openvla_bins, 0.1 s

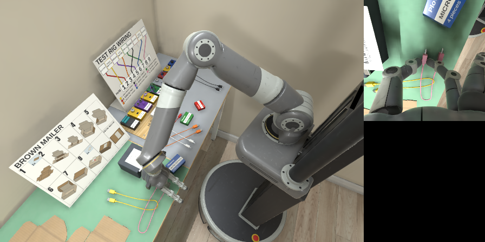R -110 291 962, -1 58 81, 93 31 -21, 9, tips 0 -18 176, 30 122 160, 0 15 179, -30 125 157. Base. Camera 1777, 0 -58 -82

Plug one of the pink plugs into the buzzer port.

128 128 128 128 128 128 0 128 129 128 128 125 131 128 127 128 128 126 129 128 128 128
